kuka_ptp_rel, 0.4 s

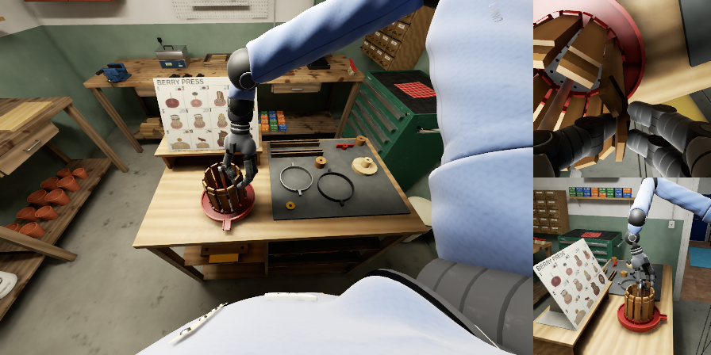R joints 116 24 -118 119 -52 32 -49, 548 9 1039, -35 16 -92, -55 -83 6, 7, tips 0 -15 176, 15 14 178, -15 14 178. Torso joints 729. Base. Head -10 50. Camera 133 -18 1540, 63 -11 -77, -18 -98 0

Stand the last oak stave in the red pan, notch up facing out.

PTP_REL {A1 -0.80, A2 -0.22, A3 -0.30, A4 -0.19, A5 0.16, A6 -0.82, A7 -0.24}
GRIP(0.0)
SET_index({index_x 0.0, index_y -1.7, index_z -0.5})
